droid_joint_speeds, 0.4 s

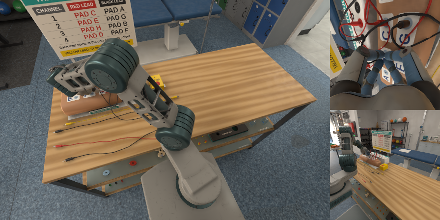R joints -12 -44 30 98 34 24 -101, 645 338 943, 62 0 -79, -55 72 -43, 4, tips 0 -15 156, 11 0 154, 0 9 154, -17 0 156. Torso joints 565. Base. Head -18 56. Camera 7 141 1525, 53 -17 -83, -31 -95 0

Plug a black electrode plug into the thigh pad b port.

[0.00, 0.00, 0.00, 0.01, 0.00, -0.01, 0.01, 1.00, 0.000, 0.000, 0.000, 0.000, 0.000, 0.000, 0.000, 0.000, 0.000, 0.000, 0.000, 0.000, 0.000, 0.000, 0.000, 0.000, 0.00, 0.00]
